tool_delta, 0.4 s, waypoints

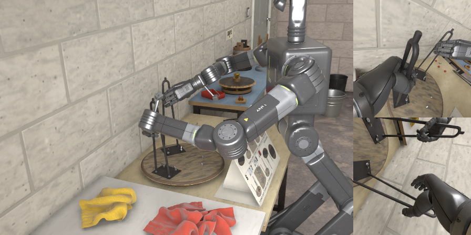R -40 544 1575, -55 56 61, -70 8 -71, 73, tips 15 3 124, 21 90 125, 4 91 125, -13 91 122, -27 89 109. L -80 577 1351, 56 56 61, 77 -8 -63, 0, tips 16 -42 120, 22 -52 122, 5 -45 117, -12 -65 118, -27 -56 109. Base. Camera 818, -2 37 93, 100 4 0

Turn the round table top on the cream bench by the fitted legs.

R501502498500500500501t500500500i500500500m500500500r500500500l499504499 L494502498501500497500t499483493i498511495m499496503r500503499l500500500 B500500500
